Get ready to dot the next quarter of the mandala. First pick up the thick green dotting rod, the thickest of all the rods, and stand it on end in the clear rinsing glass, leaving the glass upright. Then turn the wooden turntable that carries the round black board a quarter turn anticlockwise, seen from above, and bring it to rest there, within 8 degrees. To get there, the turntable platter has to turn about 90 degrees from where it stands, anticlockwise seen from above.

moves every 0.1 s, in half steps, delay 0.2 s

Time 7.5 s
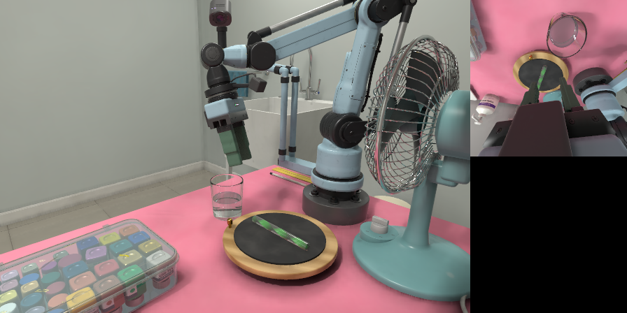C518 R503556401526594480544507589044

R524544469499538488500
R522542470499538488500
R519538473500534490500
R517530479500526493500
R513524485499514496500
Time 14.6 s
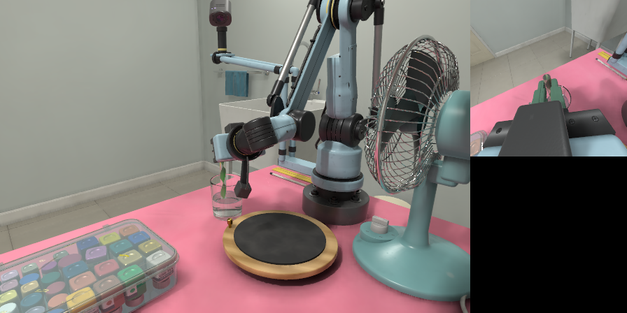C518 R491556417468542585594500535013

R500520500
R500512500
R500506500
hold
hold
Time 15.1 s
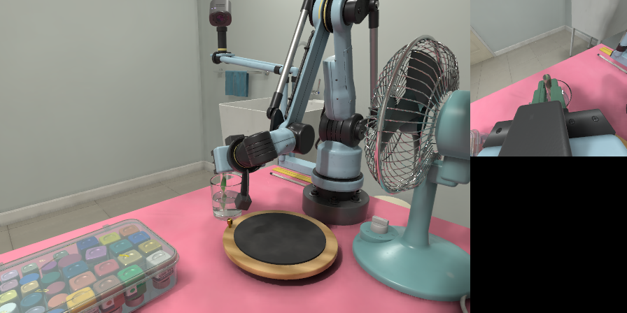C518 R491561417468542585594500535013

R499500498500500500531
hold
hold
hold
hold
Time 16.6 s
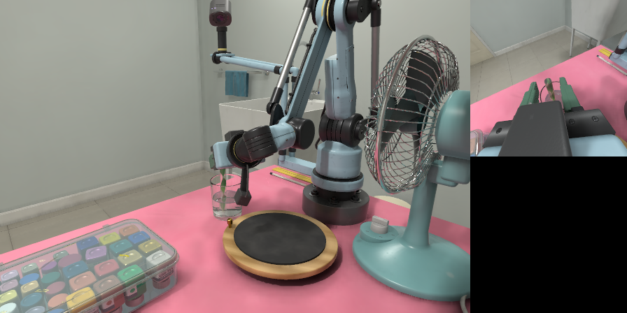C518 R491558417468543585594500535044

R502452486480482480500
R503452480477480477500
R503456475477478477500
R505466464477478477500
R507480457477478477500
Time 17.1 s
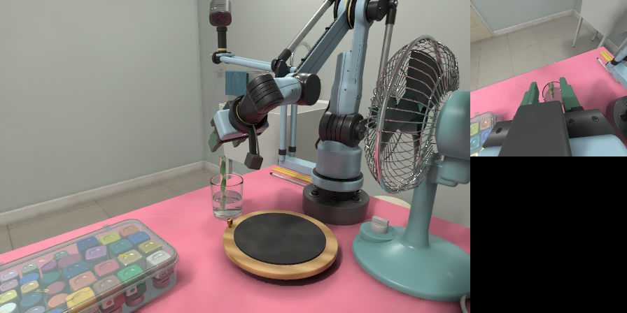C518 R491545413465561571587492549044

R509496453477478477500
R508512454477478477500
R506526455477478477500
R505534461475478477500
R504540466475478477500
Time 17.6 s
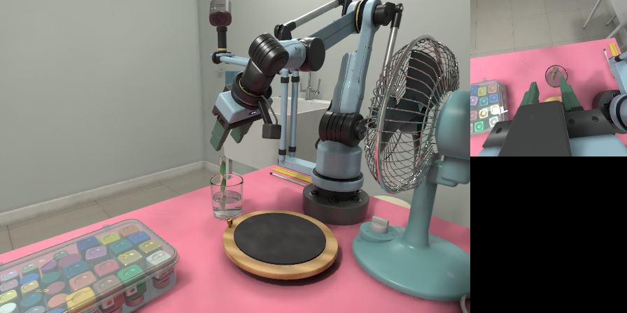C518 R493545402468580551574487566044

R505544471476478475500
R504546472477478477500
R503546475477478477500
R503548480475478477500
R502550483476478475500
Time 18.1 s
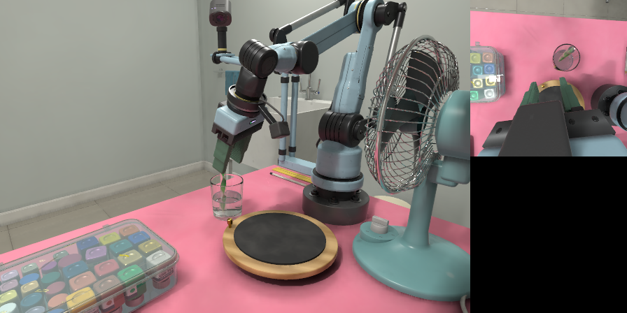C518 R494555395478593529557489581044

R503552485476478475500
R503550485477478477500
R501546489479480479500
R501540492481482482500
R501532494487488487500
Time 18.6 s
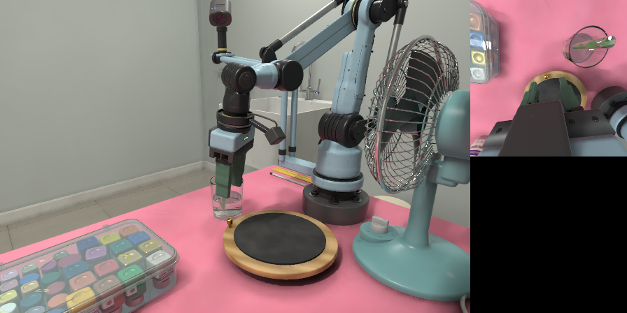C518 R495567391494600507540496592044

R502524496492494493500
R500514497498498497500
hold
hold
hold
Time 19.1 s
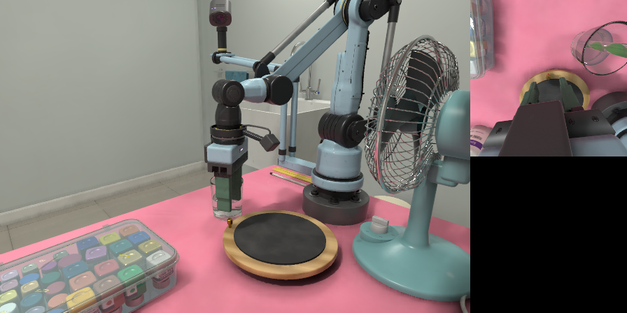C518 R495573390500600500534500594044

R501516502
R501534502
R501546502
R500546500500502500480
R500538500
R500528500
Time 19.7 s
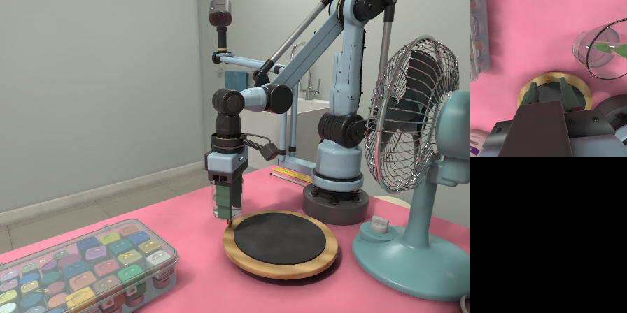C518 R495579390500600500534500594044

R500514500
hold
hold
R500500500500500500476
hold
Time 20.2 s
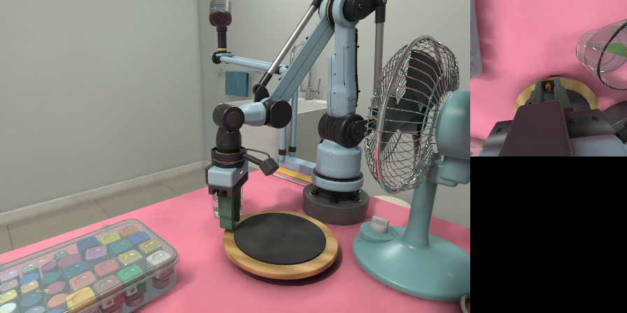C518 R495584390500600500535500594024

hold
hold
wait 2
R497500490500488500500
R494500479500476500500
R492500470500466500500
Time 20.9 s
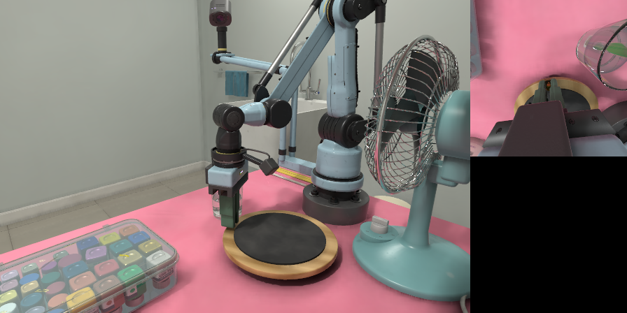C518 R495584389500600500533500594011

R494500466500462500500
R495500464500460500500
R498500461499460498500
R502500463499460498500
R504500462500460500500
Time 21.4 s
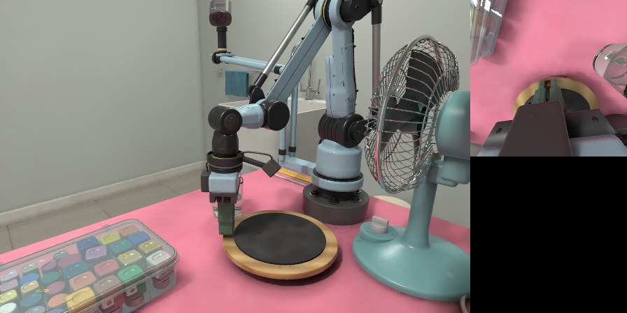C518 R493584381500600500502500600011

R505500464500460500500
R508500464500460500500
R510500464499458498500
R512500466500458500500
R514500466500460500500
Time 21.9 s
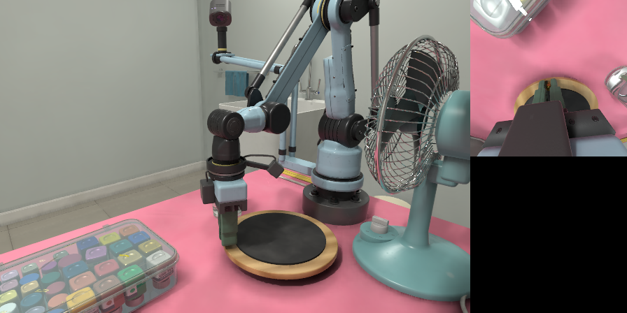C518 R495584373500600500471500596011

R517500467500460500500
R520500470499460498500
R521500471499460498500
R524500472500460500500
R525500473500460500500
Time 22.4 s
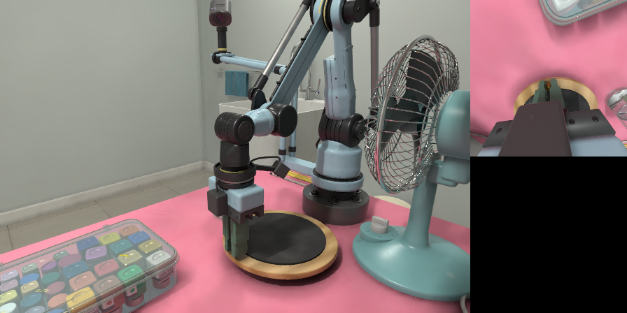C518 R499584365500600500437500578011

R526500475500460500500
R529500478499460498500
R531500478499460498500
R531500481500462500500
R526500485500468500500
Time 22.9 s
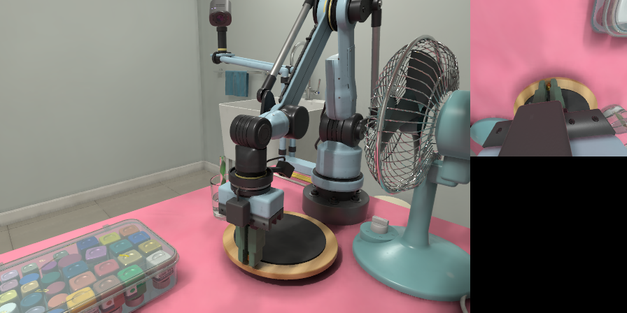C518 R506584359500600500415500552011

R520500490500476500500
R511500494499486498500
hold
hold
hold
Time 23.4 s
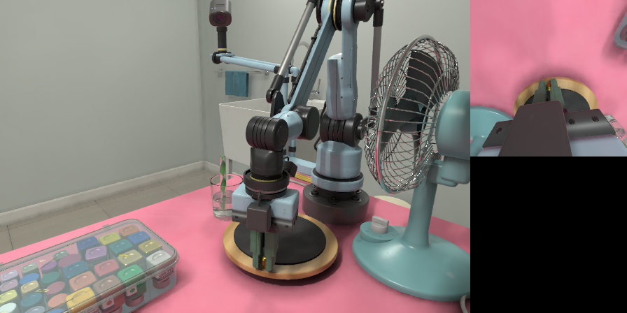C518 R510584357500600500407500535011

R500500500500500500533
hold
hold
hold
hold
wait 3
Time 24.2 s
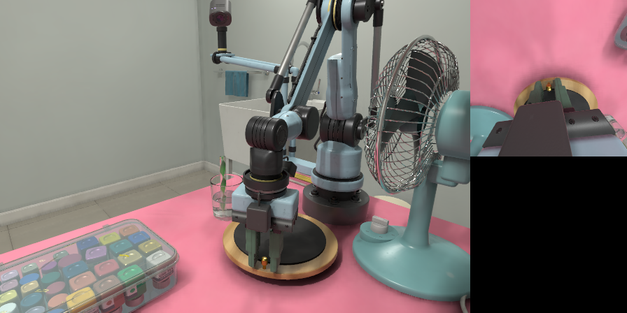C518 R510584357500600500407500536041

R500490500500500500540
R500472500500500500540
R500444500500500500536
R500418500
R500412500
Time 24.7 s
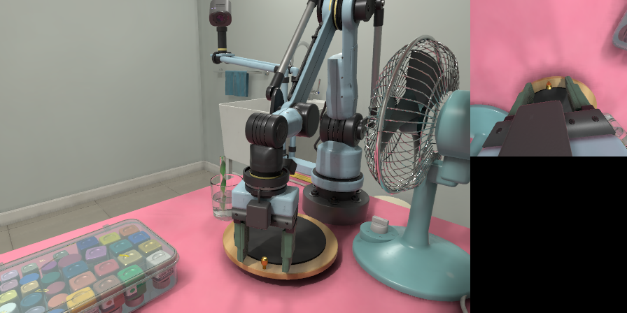C518 R510580357500600500407500536079

R500428500
R500456500
R500480500
hold
hold
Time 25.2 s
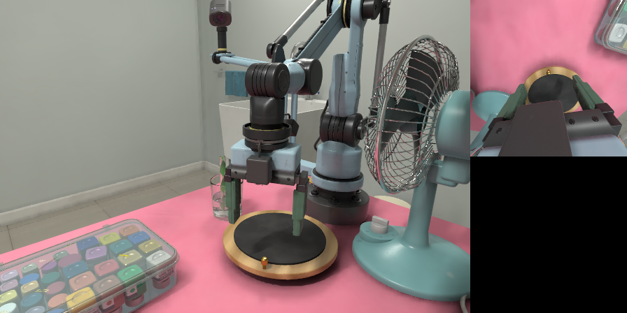C518 R510564357500600500407500536094

hold
hold
hold
hold
hold
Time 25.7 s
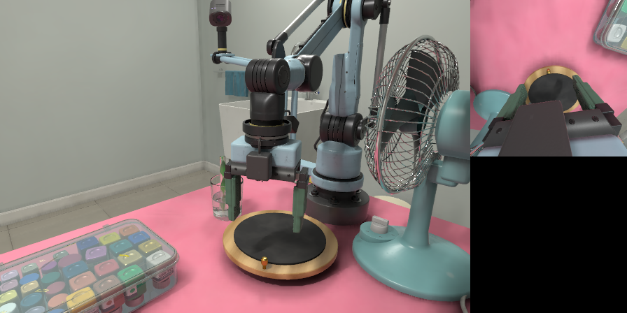C518 R510564357500600500407500536094

hold
hold
hold
hold
hold
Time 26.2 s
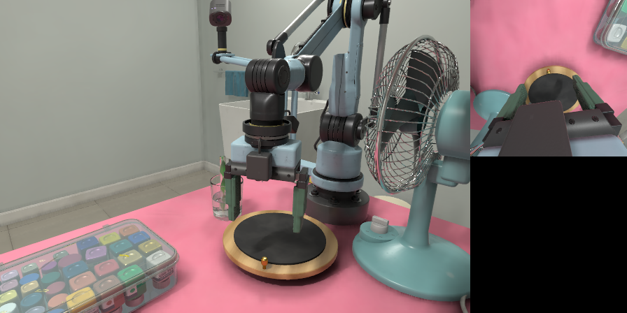C518 R510564357500600500407500536094

done
